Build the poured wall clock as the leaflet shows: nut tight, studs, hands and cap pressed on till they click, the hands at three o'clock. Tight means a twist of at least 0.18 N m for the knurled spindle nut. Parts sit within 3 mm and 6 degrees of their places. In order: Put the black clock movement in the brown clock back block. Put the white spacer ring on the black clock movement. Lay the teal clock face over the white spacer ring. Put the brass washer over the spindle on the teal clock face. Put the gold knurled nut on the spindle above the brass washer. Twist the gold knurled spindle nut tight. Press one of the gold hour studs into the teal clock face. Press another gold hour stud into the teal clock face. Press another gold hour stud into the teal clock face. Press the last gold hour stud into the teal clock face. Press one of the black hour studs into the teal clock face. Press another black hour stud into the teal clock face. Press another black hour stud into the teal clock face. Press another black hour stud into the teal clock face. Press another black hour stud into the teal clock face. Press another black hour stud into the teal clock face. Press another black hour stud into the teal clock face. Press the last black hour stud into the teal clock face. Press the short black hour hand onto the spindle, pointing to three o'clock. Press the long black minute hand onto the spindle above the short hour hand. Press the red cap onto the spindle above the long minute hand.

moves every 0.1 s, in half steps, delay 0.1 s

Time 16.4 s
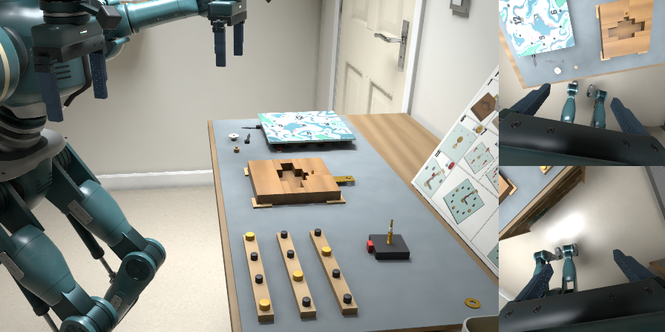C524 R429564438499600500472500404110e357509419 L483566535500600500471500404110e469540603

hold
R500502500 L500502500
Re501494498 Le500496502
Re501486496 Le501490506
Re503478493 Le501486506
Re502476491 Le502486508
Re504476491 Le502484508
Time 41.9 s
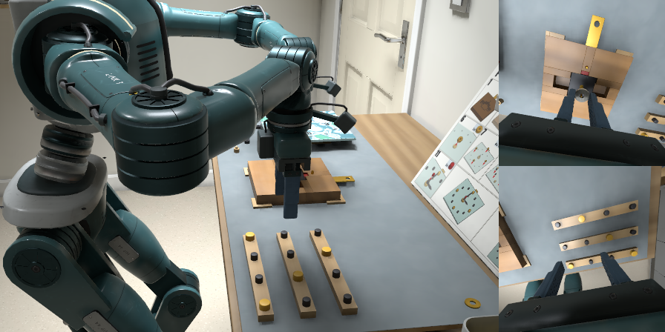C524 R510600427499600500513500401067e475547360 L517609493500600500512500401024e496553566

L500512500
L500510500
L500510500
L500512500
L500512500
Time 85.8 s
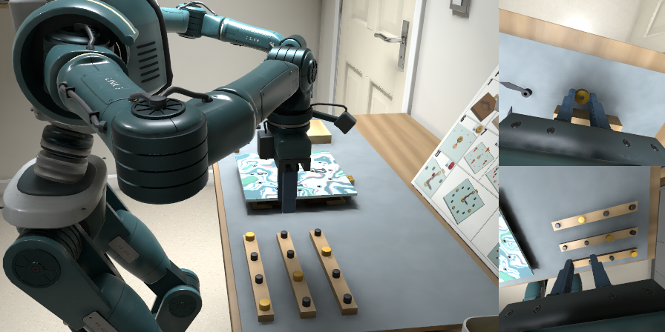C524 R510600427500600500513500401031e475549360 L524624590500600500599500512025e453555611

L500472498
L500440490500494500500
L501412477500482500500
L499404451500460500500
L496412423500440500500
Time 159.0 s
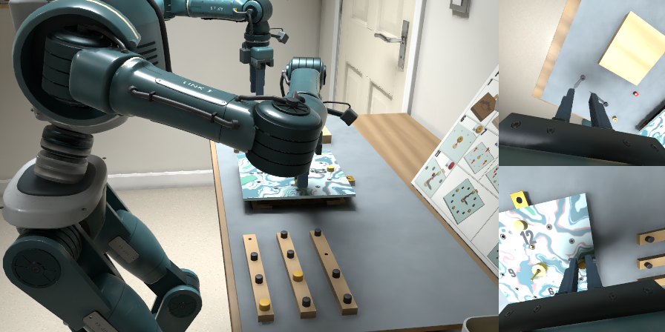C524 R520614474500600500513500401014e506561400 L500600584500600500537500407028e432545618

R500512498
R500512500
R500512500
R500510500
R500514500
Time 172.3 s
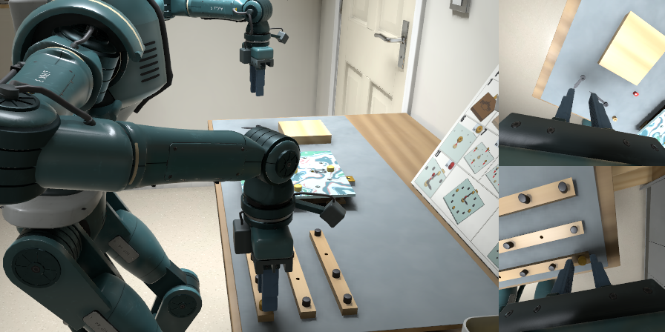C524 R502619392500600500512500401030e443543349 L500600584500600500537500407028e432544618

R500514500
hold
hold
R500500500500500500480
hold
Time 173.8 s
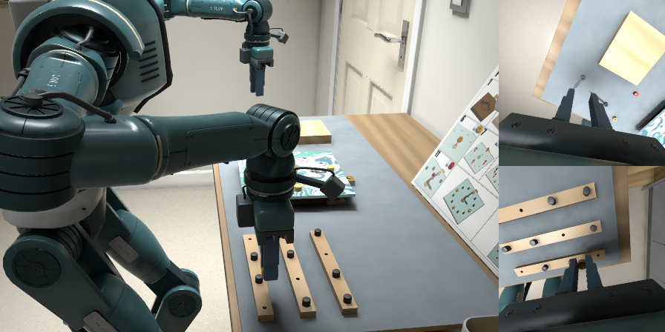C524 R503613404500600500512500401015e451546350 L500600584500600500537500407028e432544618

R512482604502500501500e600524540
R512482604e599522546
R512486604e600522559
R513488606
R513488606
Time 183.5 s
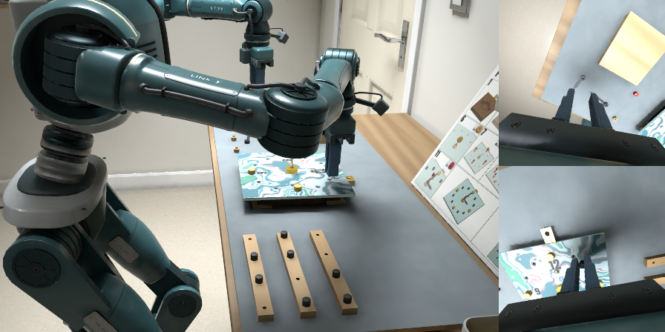C524 R537612483500600500512500401011e510559412 L500600584500600500537500407028e432544618

R502506508
hold
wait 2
R500500498
R499502496
R500506498
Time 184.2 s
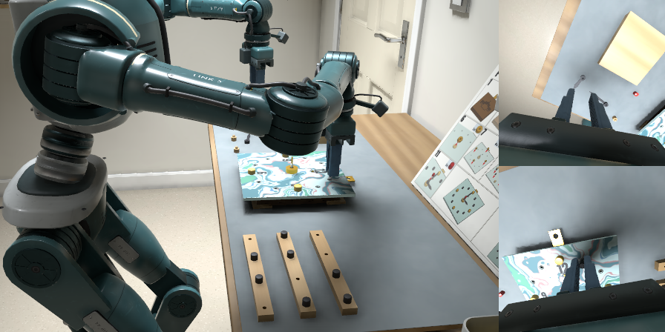C524 R537614486500600500513500401011e511560415 L500600584500600500537500407028e432544618

R500510500
R500512500
R500512500
R500512500
R500512500
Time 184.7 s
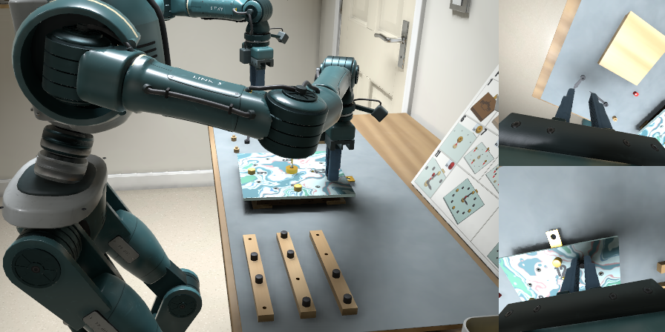C524 R537617486500600500512500401011e510561415 L500600584500600500537500407028e432544618

R500514500
R500500500
hold
hold
hold
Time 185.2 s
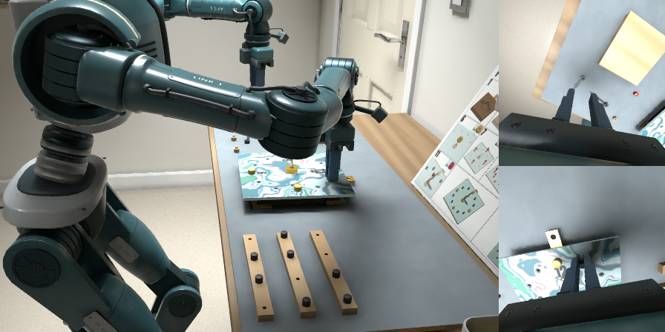C524 R537617486500600500513500401011e510561415 L500600584500600500537500407028e432545618

hold
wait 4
R500500500500500500515
R500500500500500500511
hold
hold
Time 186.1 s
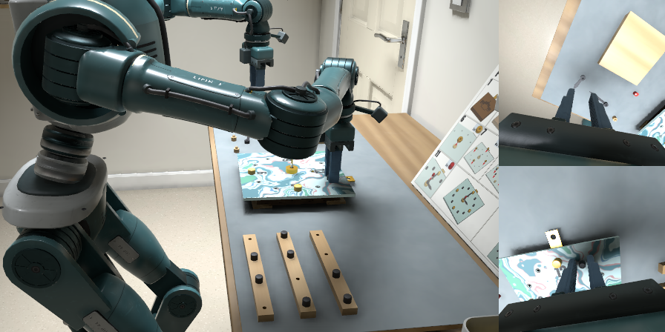C524 R537617486500600500512500401022e510561415 L500600584500600500537500407028e432544618

R500490500
R500474500
R493466487
R482470465
R467482440500500500504
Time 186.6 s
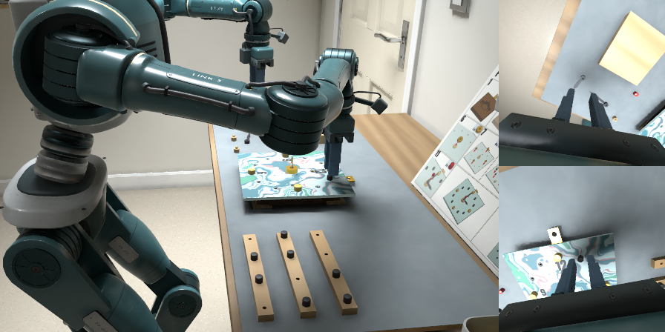C524 R535611483500600500512500401022e510559411 L500600584500600500537500407028e432544618

R457492424
R451502415
R450508411499500502500
R450512411
R450514411
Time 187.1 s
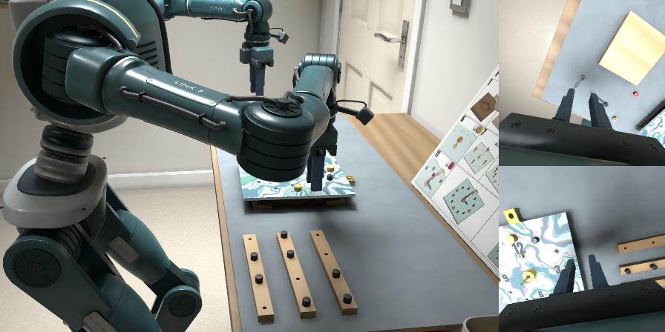C524 R524611462500600500513500401026e504559392 L500600584500600500537500407028e432545618

R451516413
R453522414
R461526429
R472526449
R483520471
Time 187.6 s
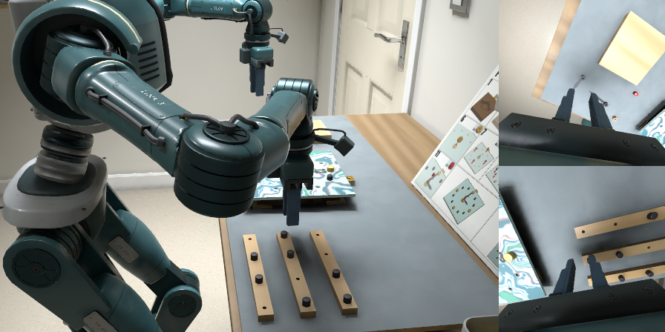C524 R512616441500600500512500401026e488558371 L500599584500600500537500407028e432545618

hold
hold
hold
R502506500
R502512500
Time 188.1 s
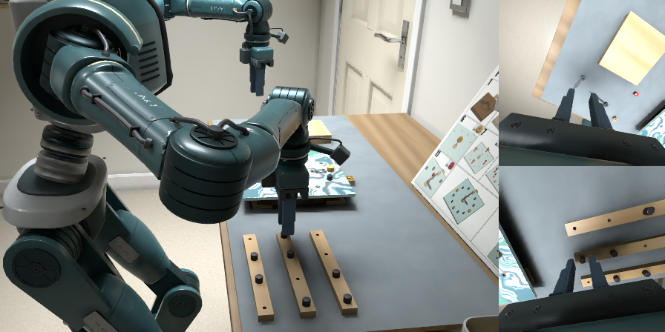C524 R511618439500600500513500401026e485559368 L500600584500600500537500407028e432544618

R500516500
R500518500
R500512500
hold
hold
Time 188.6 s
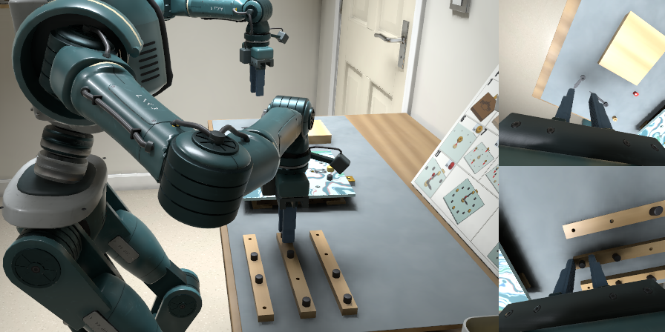C524 R511622439500600500512500401026e484560368 L500600584500600500537500407028e432544618

R500500500500500500483
hold
hold
hold
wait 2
R500492500500500500497
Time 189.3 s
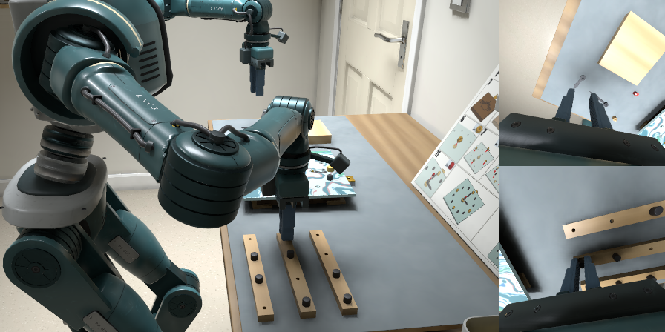C524 R511622439500600500512500401011e484560368 L500600584500600500537500407028e432544618

R500478500500500500497
R507468513500500500497
R518464535500500500497
R528468559
R539474577
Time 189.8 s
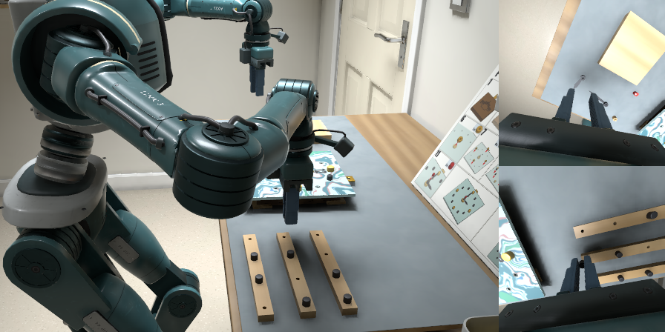C524 R514615444500600500512500401011e488559371 L500599584500600500537500407028e432544618

R543482588
R546488590
R544494590
R544498590
R538508575
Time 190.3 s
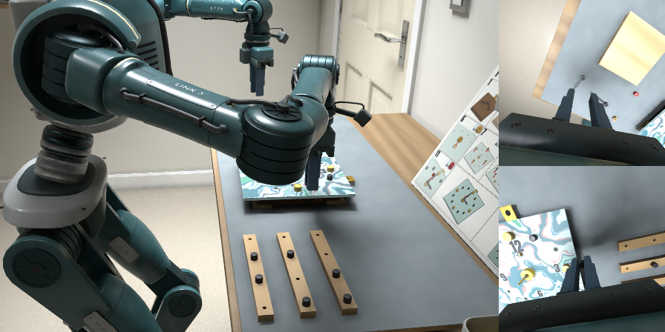C524 R525611467499600500512500401011e503560393 L500600584500600500537500407028e432544618

R527516553
R515516529
R507508511
hold
hold
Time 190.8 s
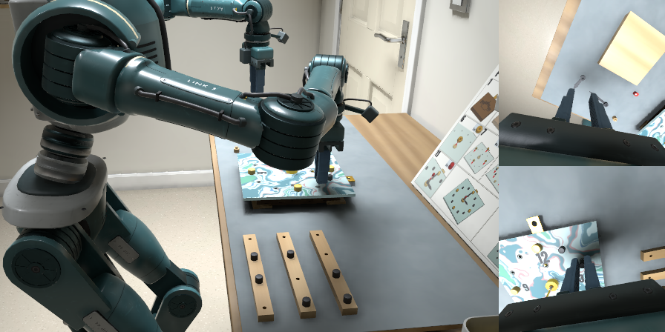C524 R531614478500600500512500401011e508561406 L500600584500600500537500407028e432544618

R500502500
hold
R498504500
R498506500
R498510500
R500512500
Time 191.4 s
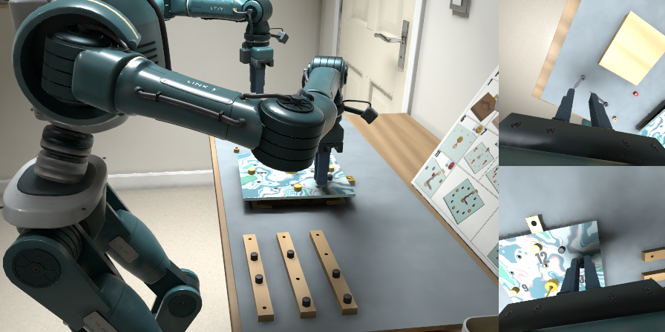C524 R530615478500600500513500401011e508561406 L500600584500600500537500407028e432544618

R500512500
R500512500
R500512500
R502514500
R500500500
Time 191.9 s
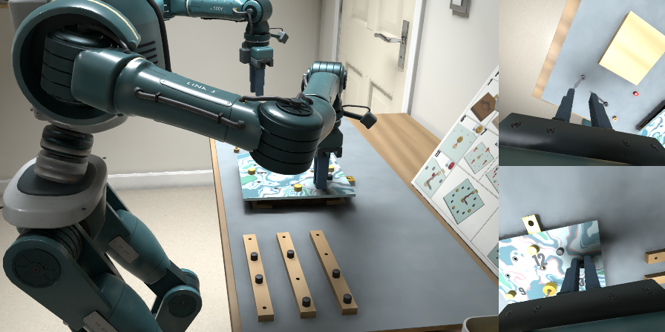C524 R530617478500600500513500401011e508562406 L500599584500600500537500407028e432544617

hold
hold
hold
hold
hold
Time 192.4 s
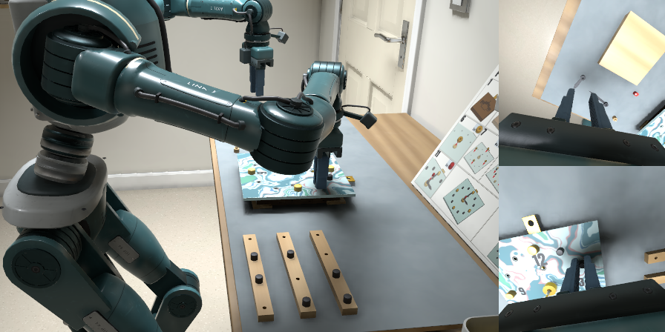C524 R530617478500600500513500401011e508562406 L500599584500600500537500407028e432545618

R502500500
hold
hold
R500500500500500500511
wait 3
R500496500
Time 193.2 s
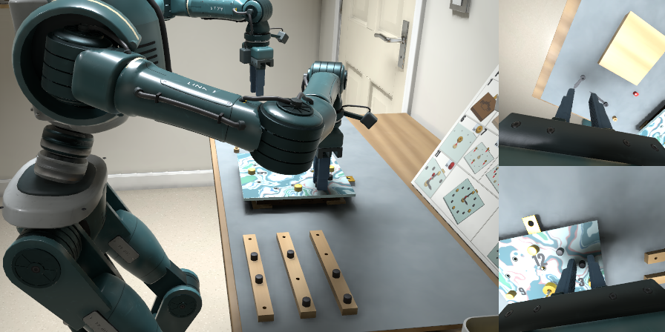C524 R530617478500600500513500401022e508562406 L500600584500600500537500407028e432544618

R500482500
R499468494
R491468471
R480476443500502500504
R475488420
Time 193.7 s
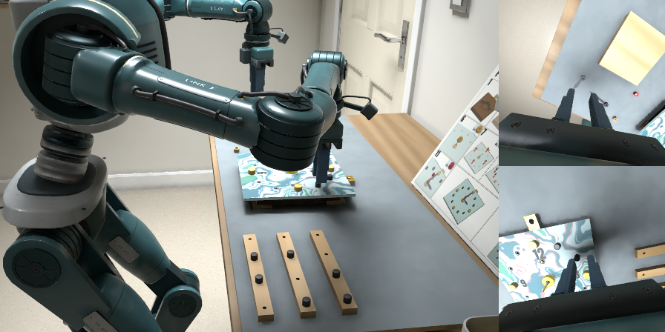C524 R529611473500600500512500401022e508560403 L500600584500600500537500407028e432544618

R470498406500500500500
R466506401
R466510401
R468512401
R468514401
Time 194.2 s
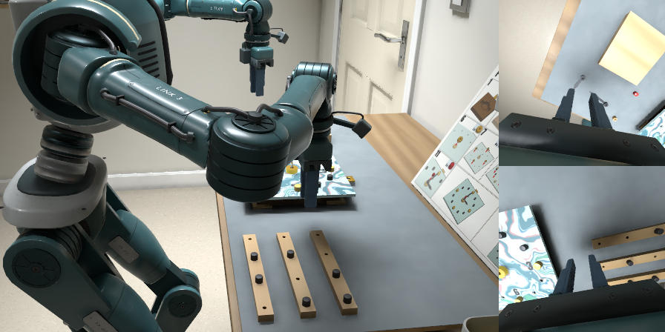C524 R520612445500600500512500401026e492558375 L500600584500600500537500407028e432544618

R469520403
R471524412
R478526433
R486524456
R495514479
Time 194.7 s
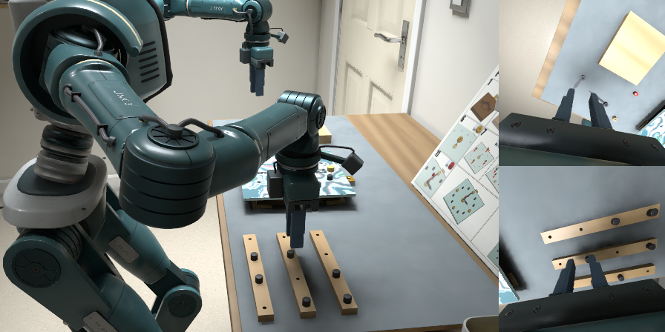C524 R513618425500600500512500401026e474556360 L500599584500600500537500407028e432544618

hold
hold
hold
R500504500
R500510502
R500518502500498498500
